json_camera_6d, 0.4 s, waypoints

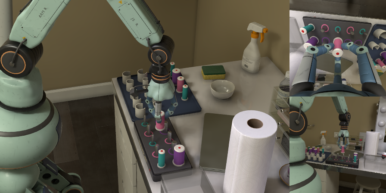R 51 65 1535, 0 81 59, 19 -58 79, 22, tips 0 -19 146, 16 10 146, -17 10 146. Base. Camera 1101, 0 -81 -58
{"arm": {"position": [0.051, 0.065, 1.535], "rotation": [-0.982, -0.108, 0.155, 0.189, -0.577, 0.795], "gripper": 0.022, "thumb": [0.000, -0.019, 0.146], "index": [0.016, 0.010, 0.146], "middle": [-0.017, 0.010, 0.146]}, "base": [0.000, 0.000, 0.000]}

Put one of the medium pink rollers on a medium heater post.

{"arm": {"position": [0.042, 0.104, 1.490], "rotation": [-0.982, -0.110, 0.154, 0.189, -0.570, 0.799], "gripper": 0.007, "thumb": [0.000, -0.009, 0.142], "index": [0.003, 0.002, 0.139], "middle": [-0.004, 0.003, 0.140]}, "base": [0.000, 0.000, 0.000]}
